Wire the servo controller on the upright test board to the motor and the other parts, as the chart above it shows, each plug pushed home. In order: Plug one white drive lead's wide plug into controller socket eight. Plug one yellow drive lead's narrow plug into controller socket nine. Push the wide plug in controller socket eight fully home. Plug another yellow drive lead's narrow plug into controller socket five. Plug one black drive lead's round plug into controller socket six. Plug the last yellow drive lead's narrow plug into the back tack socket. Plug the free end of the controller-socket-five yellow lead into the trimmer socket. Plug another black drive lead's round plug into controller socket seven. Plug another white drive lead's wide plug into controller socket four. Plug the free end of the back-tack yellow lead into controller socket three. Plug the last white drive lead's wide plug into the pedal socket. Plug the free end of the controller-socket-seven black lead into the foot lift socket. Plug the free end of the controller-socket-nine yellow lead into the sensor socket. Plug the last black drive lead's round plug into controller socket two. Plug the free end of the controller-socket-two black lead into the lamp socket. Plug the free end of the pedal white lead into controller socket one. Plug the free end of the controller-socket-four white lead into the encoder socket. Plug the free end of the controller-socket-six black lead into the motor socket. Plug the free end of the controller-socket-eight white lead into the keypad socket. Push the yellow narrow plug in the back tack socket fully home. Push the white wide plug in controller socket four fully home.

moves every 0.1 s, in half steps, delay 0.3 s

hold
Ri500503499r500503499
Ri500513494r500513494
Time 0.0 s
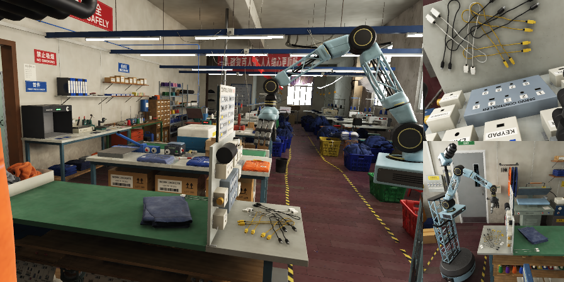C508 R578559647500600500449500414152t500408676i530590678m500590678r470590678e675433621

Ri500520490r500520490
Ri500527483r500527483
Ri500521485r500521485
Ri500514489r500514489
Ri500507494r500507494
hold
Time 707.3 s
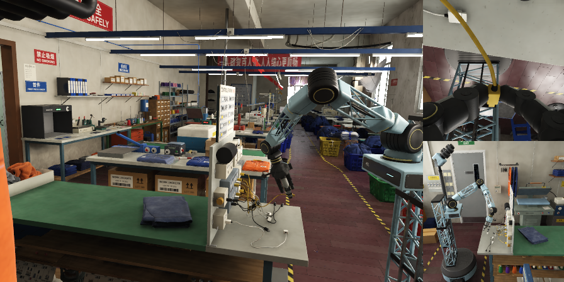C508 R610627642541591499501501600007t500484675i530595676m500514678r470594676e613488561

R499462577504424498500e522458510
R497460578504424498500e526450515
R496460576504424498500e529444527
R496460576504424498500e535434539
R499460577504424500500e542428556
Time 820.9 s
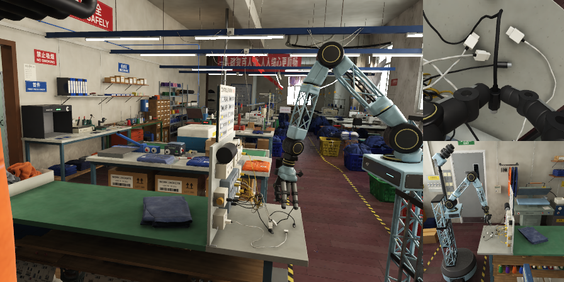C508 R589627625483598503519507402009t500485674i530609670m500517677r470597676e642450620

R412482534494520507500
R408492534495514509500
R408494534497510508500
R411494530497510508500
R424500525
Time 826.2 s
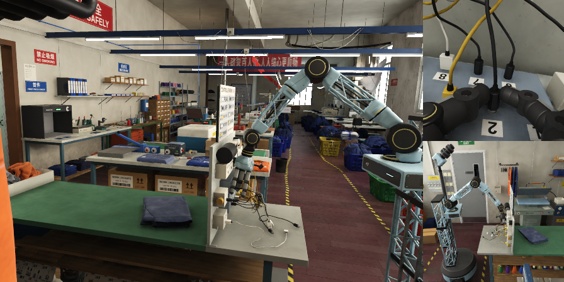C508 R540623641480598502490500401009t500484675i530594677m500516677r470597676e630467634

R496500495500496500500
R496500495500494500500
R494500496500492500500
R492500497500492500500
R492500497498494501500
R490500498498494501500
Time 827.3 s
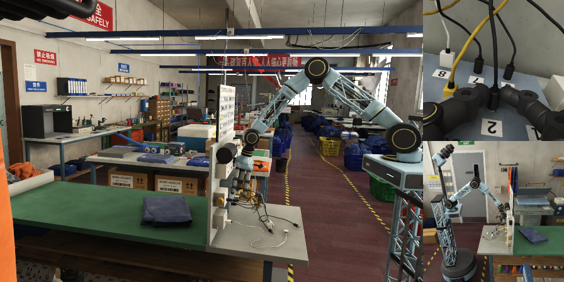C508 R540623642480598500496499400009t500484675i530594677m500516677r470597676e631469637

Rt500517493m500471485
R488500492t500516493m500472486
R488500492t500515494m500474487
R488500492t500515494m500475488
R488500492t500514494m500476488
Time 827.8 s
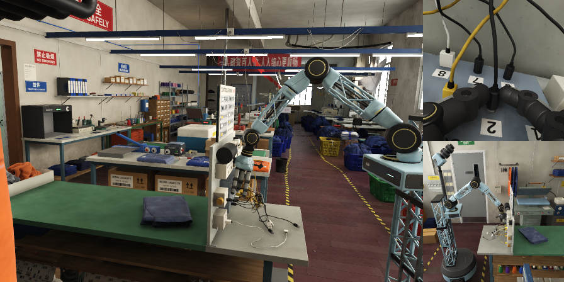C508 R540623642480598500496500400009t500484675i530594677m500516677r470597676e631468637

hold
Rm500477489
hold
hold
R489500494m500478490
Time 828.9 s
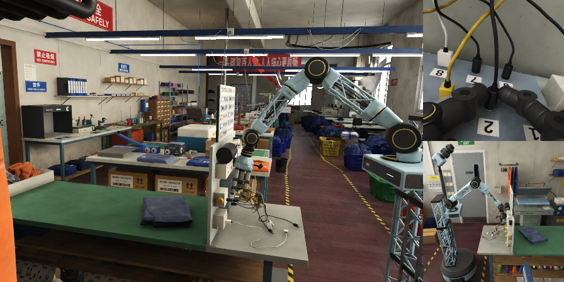C508 R540623641480598501496500400010t500482675i530594677m500515677r470597676e630468636

R487500499
hold
hold
hold
hold
Rt500518493m500476489
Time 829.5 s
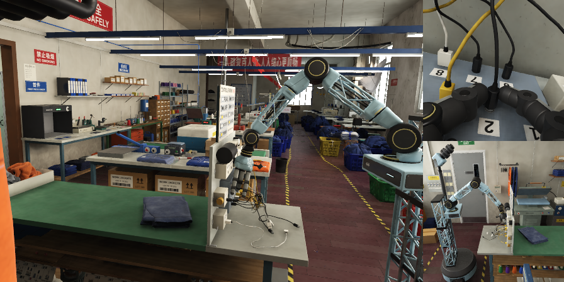C508 R539623641480598500496500400010t500482675i530594677m500515677r470597676e630469636

R488498499
R488496499t500518492m500476488
Rm500475488
R488496499
R488496499
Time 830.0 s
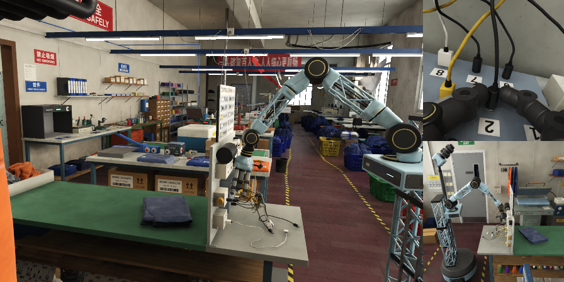C508 R540623641480598500496500400010t500483675i530594677m500515677r470597676e630469636

hold
hold
R492496497
R496496495t500513495m500481492
R497498497t500505499m500493498
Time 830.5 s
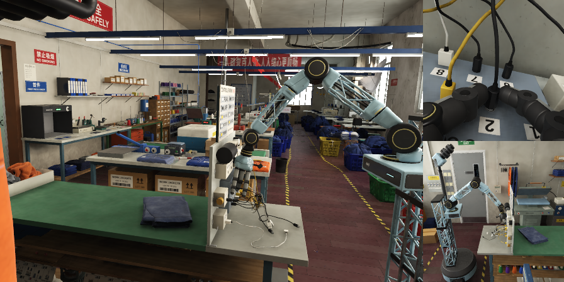C508 R539623641480598500496500400010t500483675i530594677m500515677r470597676e630469636

Rt500499500m500501500
hold
Rt500500499
Rt500500499m500501499
Rt500498500m500503500
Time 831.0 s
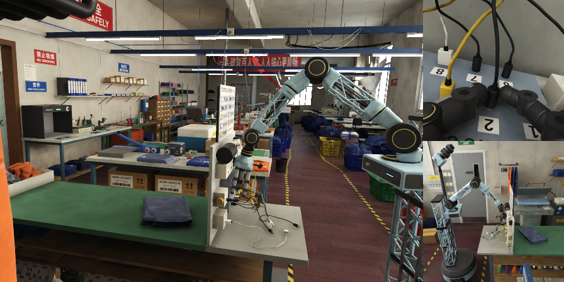C508 R539622641479598500496500400013t500480676i530594677m500517677r470597676e631468636

Rt500496499m500504500
Rm500503500
hold
R502500499t500498501i500515492m500502501r500514492
R512500497500504504500i500517491m500502501r500517490
R522502495501508508500i500517490m500502501r500516490
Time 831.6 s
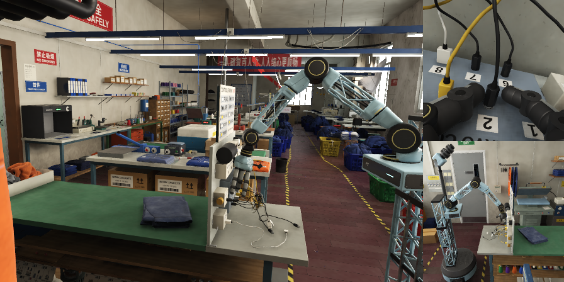C508 R539622640479598500497500400021t500477675i530594677m500520677r470597676e631468636

R523504497501514513500i500515489r500514490
R516506497503516516500i500513490r500511491
R507504501501512513500i500510492m500501500r500508493
Rr500504496
hold
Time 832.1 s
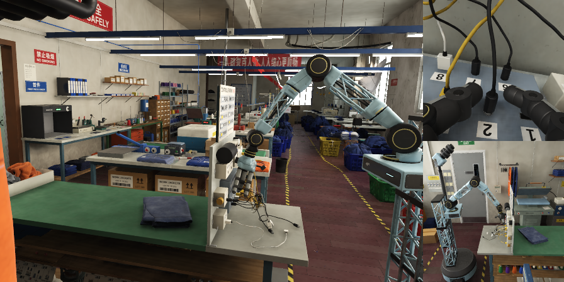C508 R543623640473596503489499401024t500475676i530617663m500522678r470618663e632464631

Ri500501499
hold
R501500497t500499500
Rt500502500m500499500
R499502498t500505500m500496500
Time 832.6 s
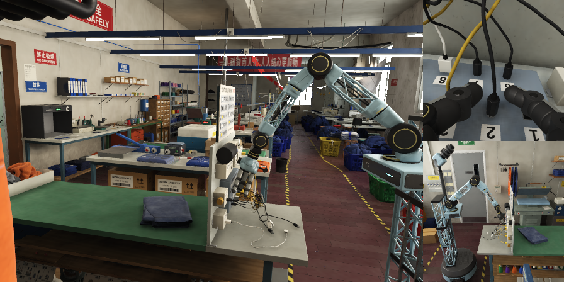C508 R543623640469595504486499401025t500475676i530624657m500523678r470620661e632463630

hold
Rt500505500m500496500
Rt500505500m500496500
Rt500505500m500496500
Rt500505500m500496500
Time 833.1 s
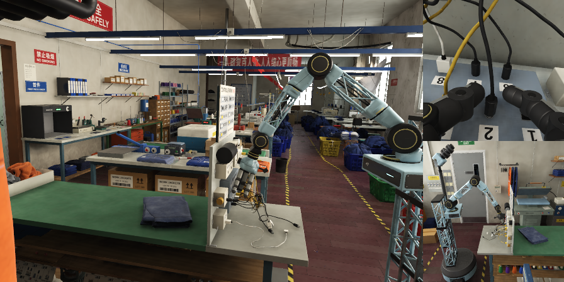C508 R543624640469595504486499401018t500479676i530625657m500520678r470620661e632464630

Rt500499500m500496500
Rt500499500m500496500
Rm500496500
Rm500495500
Rm500499500
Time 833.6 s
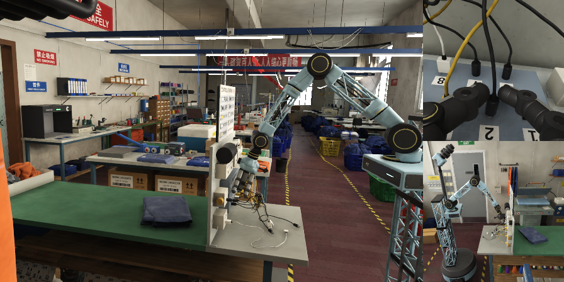C508 R543624640469595504486499401009t500482676i530625657m500514678r470620661e632464630

Rt500507497i500497502m500491496r500503497
Rt500512496i500493506m500485493r500498501
Rt500512496i500493506m500485493r500494504
R498498501i500492506r500494505
R496496500t500512495i500492506m500483492r500496503
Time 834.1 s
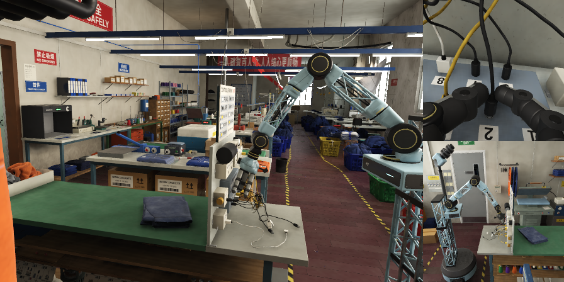C508 R543624640469595504486499401004t500483676i530622659m500510677r470619662e632464630

R491496500t500514494i500492506m500480490
R487496499t500516493i500492505m500477488r500498501
R483496501t500518492i500492505m500474486
R480498500t500520491i500492505m500471484r500498501
R478498501t500521490i500492505m500470483r500495503
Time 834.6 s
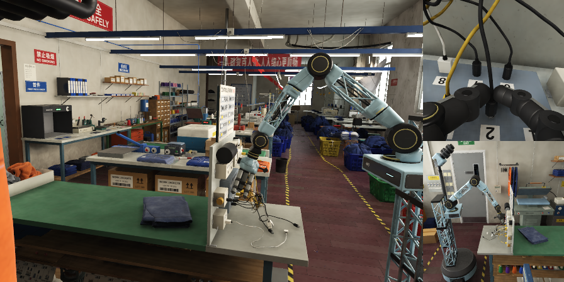C508 R543623640470595504485499401001t500485675i530609669m500509677r470609669e632464630

R478498501i500494503r500495503
Ri500497501r500495503
hold
Ri500497501r500497501
hold
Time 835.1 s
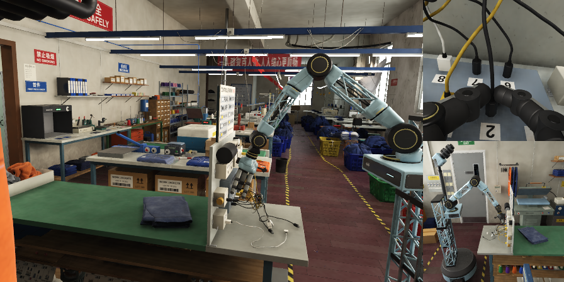C508 R542623640470595504485499401000t500486675i530599675m500509677r470604673e631464630

Ri500496502r500498501
R487496499r500496502
R490496498i500499500
R490498498t500515493i500508496m500478488r500504497
Rt500503498i500519490m500495497r500516490
Rt500495501i500522487m500508501r500520488
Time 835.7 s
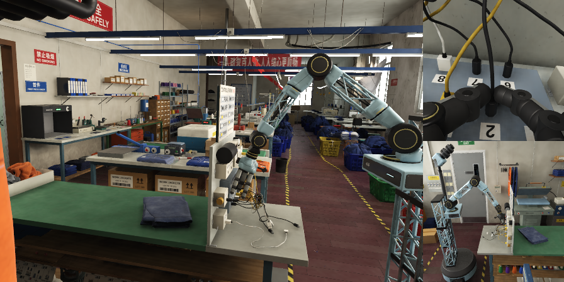C508 R542623640470595504485499401000t500486675i530595676m500509677r470599675e631464630

Rt500494501i500520485m500510501r500519487
R491498500i500513489m500510502r500513490
Rt500497500
Rt500498500m500501500r500505496
Rt500499500m500499500r500502498
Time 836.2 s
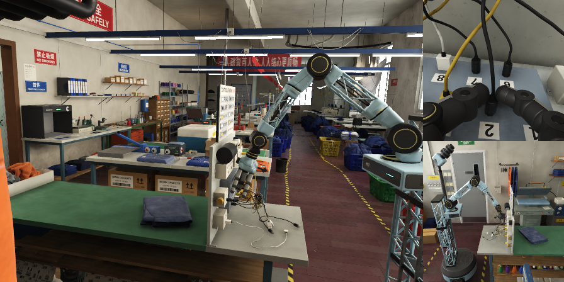C508 R541623640469595504485499401013t500480676i530619662m500516678r470620661e631464630

hold
Rt500501500m500499500
Rt500502500r500503497
Rr500503497
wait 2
R505498498t500497500m500503500
R512498497
R524494494
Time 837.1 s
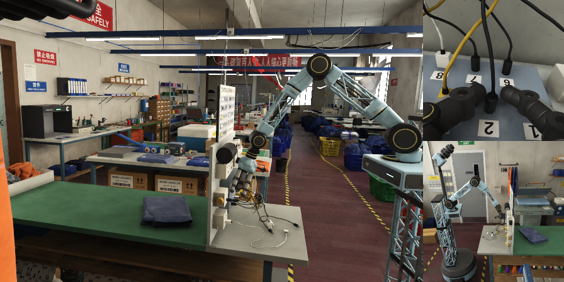C508 R541623640469595504486499401016t500479676i530624657m500519678r470622659e631464630

R534488492
R546478491t500497500m500504500
R555470491500498496500t500493500m500507500
R569470498500496489500t500490500m500510500
R582472503497494484500t500489500m500511500
